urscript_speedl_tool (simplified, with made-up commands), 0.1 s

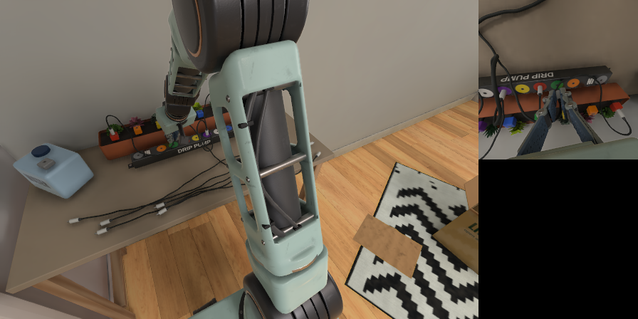R -234 481 584, -34 84 42, -77 0 -63, 11. Base. Camera 1347, 0 71 70, 100 0 0

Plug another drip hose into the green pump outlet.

speedl(in_tool([0.000, 0.000, 0.000, 0.00, 0.00, 0.00]), a=5)
rq_move(255)
set_base([0.000, 0.000, 0.00])
